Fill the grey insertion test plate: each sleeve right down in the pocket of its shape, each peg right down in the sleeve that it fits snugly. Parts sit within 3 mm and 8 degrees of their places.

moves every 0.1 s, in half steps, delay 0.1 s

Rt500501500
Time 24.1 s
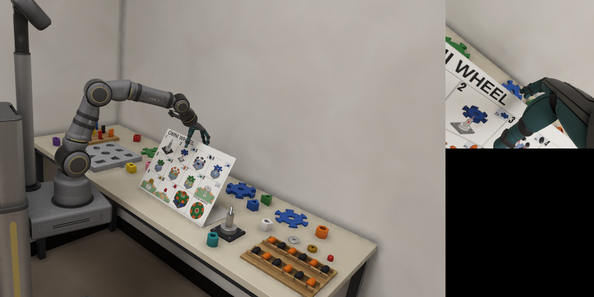C520 R488638638500600500580500560081t513490603i518589604m503589605e398583586

R502488502t500505501i500495501m500495500
R500468506500502500500t500504501
R499458522500504500500t500506501i500495501m500495500
R494462546500510500500t500503501i500499500m500499500
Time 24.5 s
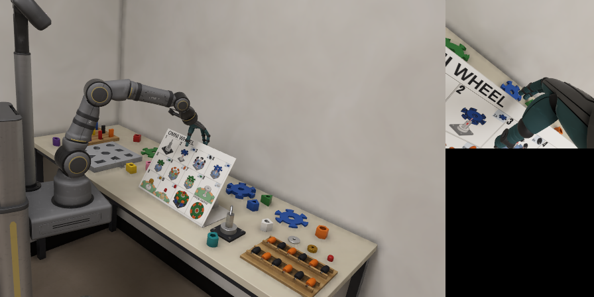C520 R488634639500600500580500560078t513494604i518584605m503585605e398583587

R489476580500518500500t500510501i500495501m500498500
R479488613500526500500t500501500i500498500m500497500
R468502637500536500500t500505501i500496501
R458516646500546500500t500512501i500492501m500494500
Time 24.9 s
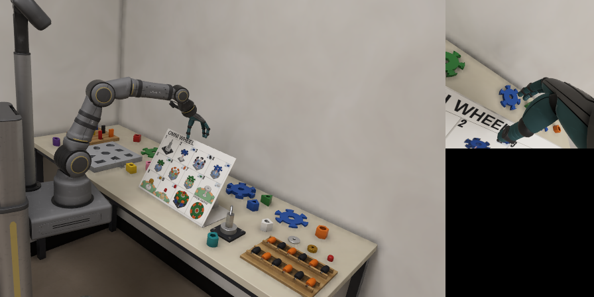C520 R486631651500600500586500551069t513500605i518581606m503583605e399584591

R446530646500554498500t500498499i500501499m500499500
R434544639500562498500i500503499m500501500
R419552631500568498500
R405560618502574498500
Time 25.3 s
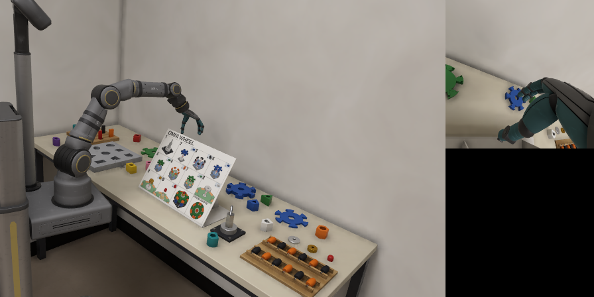C520 R476638677499600499598501519070t513499605i518581606m503581605e399594611

R392562600502578498500t500498500
R379564581502580498500
R369568561500576500500
R364576541500572500500
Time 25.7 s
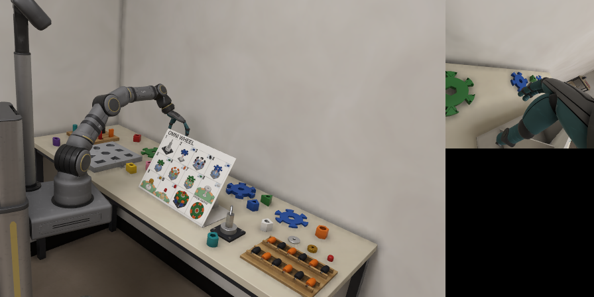C520 R460647691500600500598500481072t513497604i518581605m503582605e396604623

R361582522500566500500
R360584504500560500500
R360582490500554500500
R359580478500550502500
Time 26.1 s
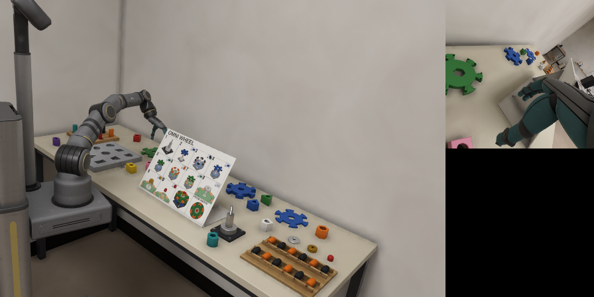C520 R435661696501600500583500444072t513497605i518581605m503582605e387616633

R365576471500542502500
R371570467500536502500
R397564468500526502500
R427558475500518502500
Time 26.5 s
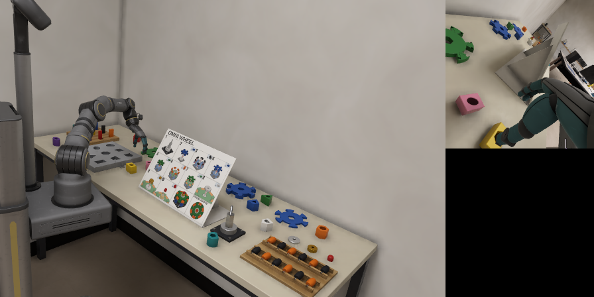C520 R416672692500600500570500429072t513497605i518581605m503582605e379615633

R459544484
R480528491
hold
R500502498500500500500
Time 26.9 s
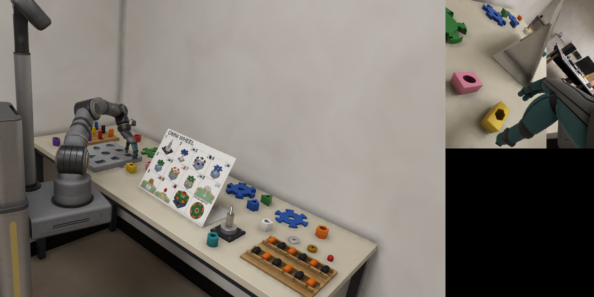C520 R408679690500600500566500425072t513497605i518581605m503582605e374614632

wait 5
R502498498
hold
hold
R508516498t500503500i500497500m500497500
R514534497500502500500t500505500i500496500m500495500
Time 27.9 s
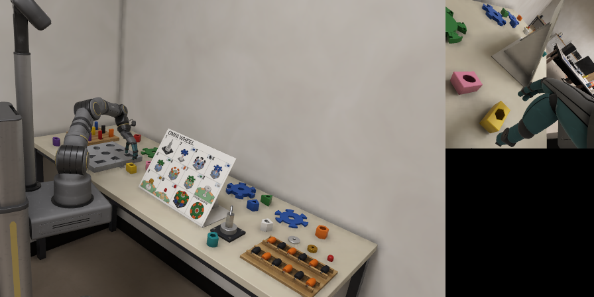C520 R408679690500600500566500425072t513497605i518581605m503582605e374614632

R514556497i500496500m500495500
R512566496t500504500m500499500
R506564496t500513500i500491500m500495500
R504552498500502500500t500503500i500498500m500499500
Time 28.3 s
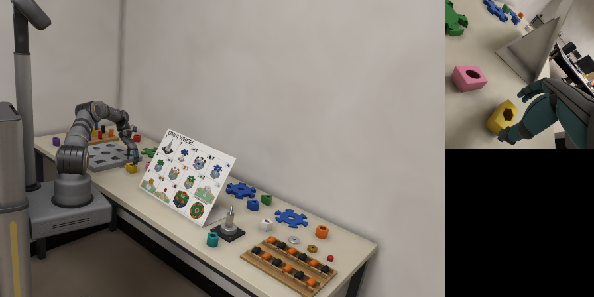C520 R410689689500600500565500424059t513504605i518575606m504577605e375618634

R502532498t500498500i500501500
hold
hold
hold
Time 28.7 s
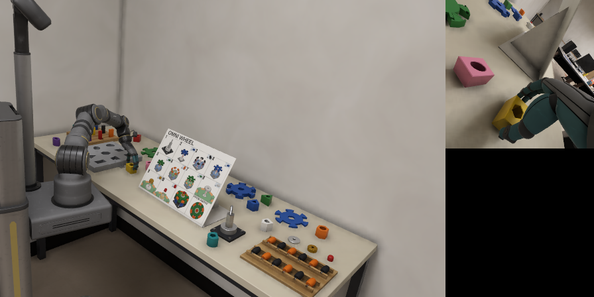C520 R410693689500600500565500424060t513503605i518576606m504576605e375620635

hold
Rt500504500i500495500m500494500
Rt500510500i500490500m500489500
Rt500511500i500489500m500488500
Rt500509500i500496500m500495500
Rt500502500m500499500
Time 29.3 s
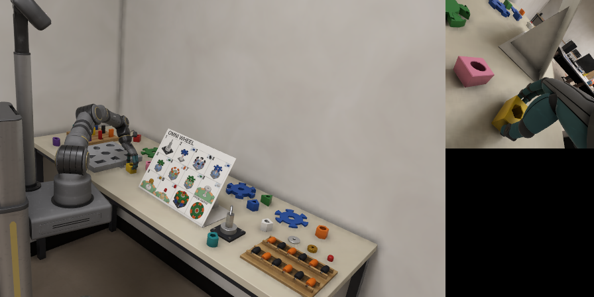C520 R410693689500600500565500424047t513509605i518568606m504568605e375620635

Rt500511499i500494499m500497499
Rt501519497i500488498m500493498
Rt501522496i500486498m500492498
R498488498500496500500t501523496i499485498m500490498
R492470500500490500500
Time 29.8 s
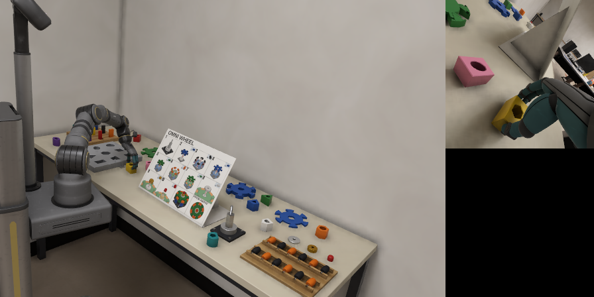C520 R410693689500600500565500424045t513510605i518567605m503568605e375620635

R480452501500480500500
R466446501500466500500
R454444502500450500500
R444446504500436500500
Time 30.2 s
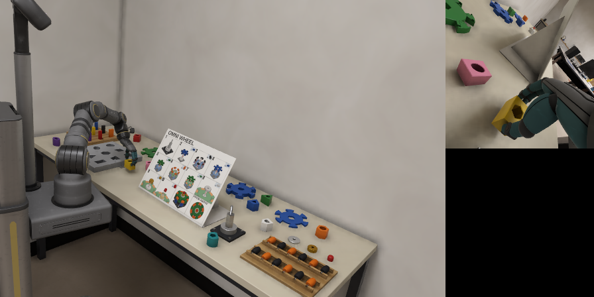C520 R407688689500600500571500430045t513510605i517567605m503567605e372616633

R442450504500428500500
R442462504500424500500
R444474504498422500500
R444488504498420500500
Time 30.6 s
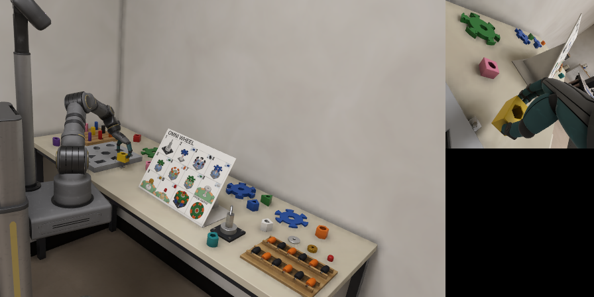C520 R398680690500600500592500461045t513510605i517567605m503567605e366605625

R446494504500420500500
R446498504500420502500
R446498504500422502500
R446500504500422502500
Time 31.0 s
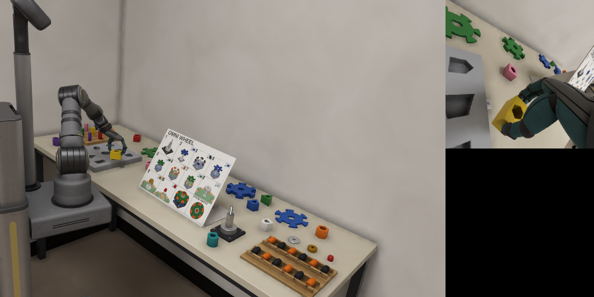C520 R389678691500600500600500505045t513510605i517567605m503567605e364597616

R444502504500422500500
R442504504500422500500
R442506504500426500500
R444508504500434502500
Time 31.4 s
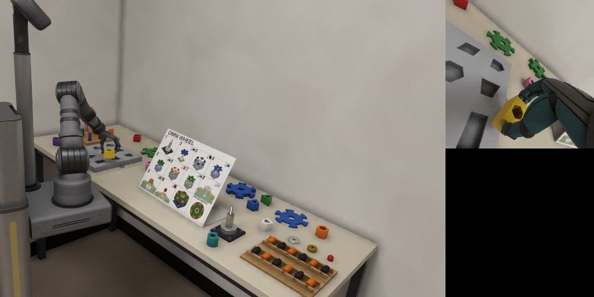C520 R380679692500600499588500547045t513510605i517567605m503567605e364592610

R454514502502448502500
R464524503502464502500
R478528501500478500500
hold
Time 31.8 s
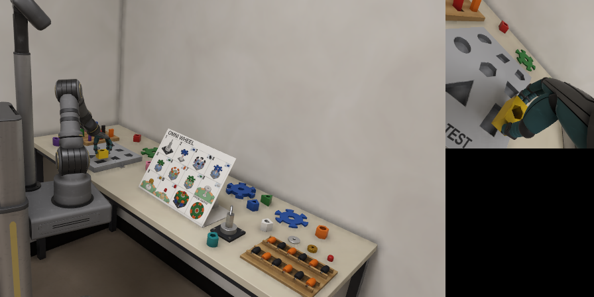C520 R371682693500600500567500574045t513510605i517567605m503567605e364591608

hold
hold
R502500498502500502500
hold
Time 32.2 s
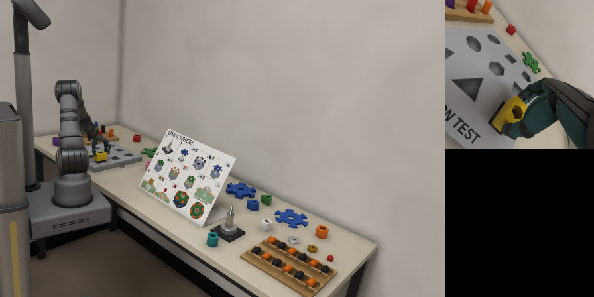C520 R370684693500600499565500576045t513510605i517567605m503567605e364591608

hold
R502498500
hold
R502502502
R504506502500498500500
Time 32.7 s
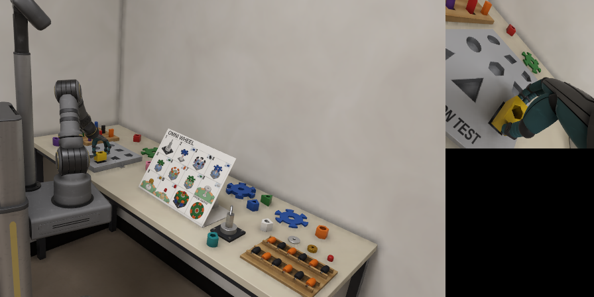C520 R370684693500600500565500576045t513510605i517567605m503567605e364591608

R504508502
R506508502500498498500
R504510502
R504512502
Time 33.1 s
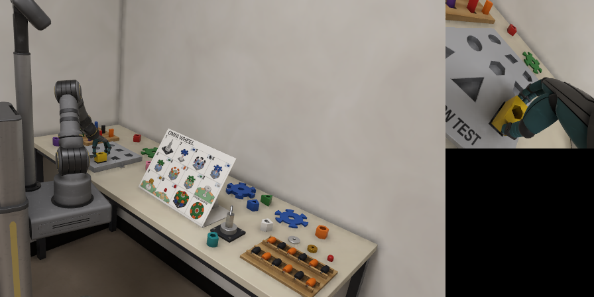C520 R370685694500600500564500576045t513510605i517567605m503567605e364591609

R502514500500498500500
R502514500
R502514498
R504516500t500523495
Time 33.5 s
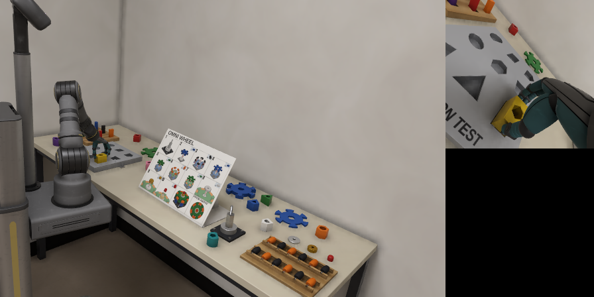C520 R370687694501600500564499577045t513510605i517567605m503567605e363592610

R504514500
R502514500
R502514500e486508505
R502514498
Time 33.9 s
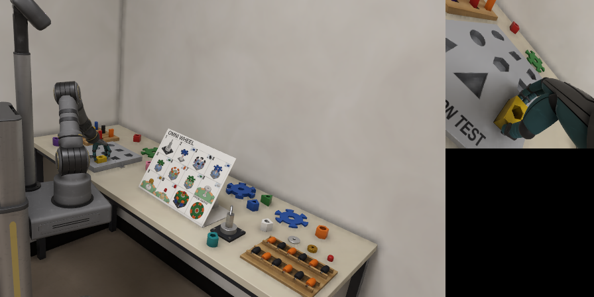C520 R370690694501600500564500577045t513509604i517566605m503567605e362594611

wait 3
Rt500517498i500490499m500493499
Rt500506500i500496500m500498500
R502500500t500499500i500501500m500501500
Rt500499500i500501500m500501500
R502498498t500499500i500502500m500502500
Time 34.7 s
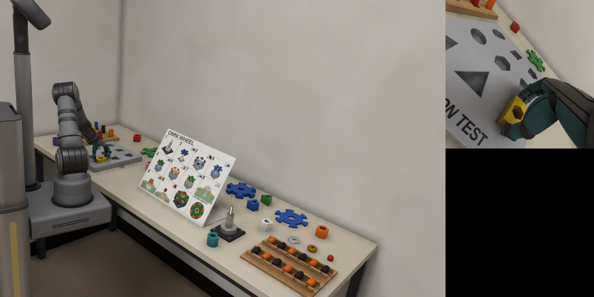C520 R370691694501600500564499577048t512507604i517568606m503568605e361594611

R502494498t500498500i500502500m500503500
R504474496t500495500i500506500m500506500
R510452492500498500500t500497500i500504500m500504500
R527444475500492500500t500497500i500505500m500505500
R548450454500486502500
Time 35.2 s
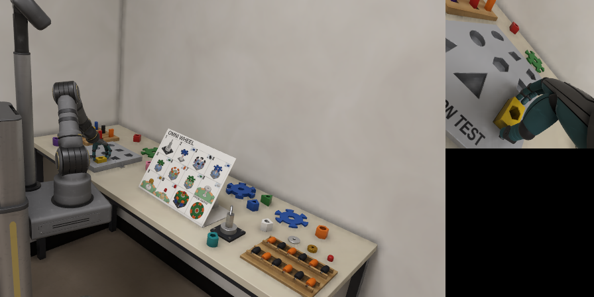C520 R371687693501600500563499577057t512504604i517573606m503573605e363591608

R575466427500474502500
R592480410498466502500
R590492410498468500500
R571500425498474500500
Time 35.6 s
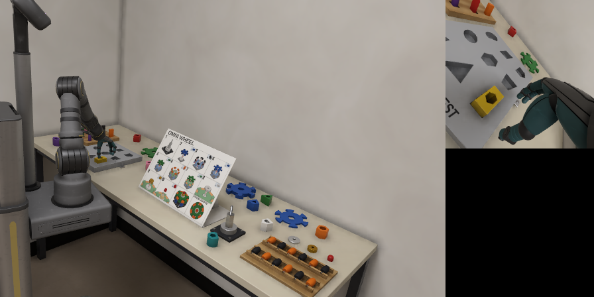C520 R380681684500600501554500584060t512503604i517575606m503575605e370585599

R544504452
hold
hold
hold
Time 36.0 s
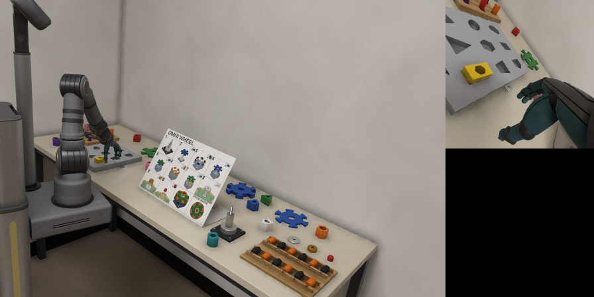C520 R389682674500600500544500590060t512503604i517575606m503576605e376582592

hold
hold
B500497501
B501491502
B502484503
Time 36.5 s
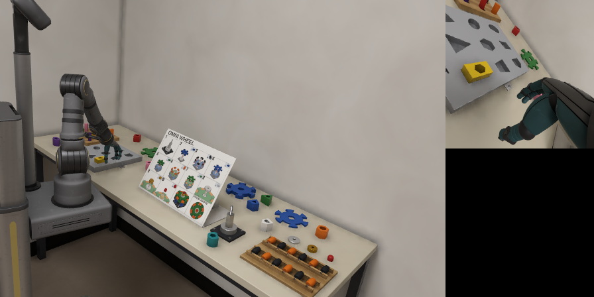C520 R389682674500600500544500590060t512503604i517575606m503576605e376582592

B503477504
B503471505
B504464506
B505458507
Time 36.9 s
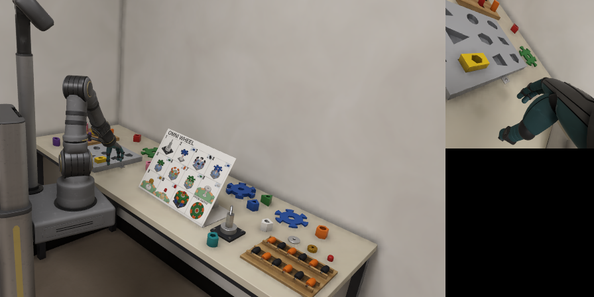C520 R395682667500600500543500590060t512503604i517575606m503576605e384582583

R504498498500498502500 B506452508
B506447509
B507442511
R502500500500500500500 B507437512
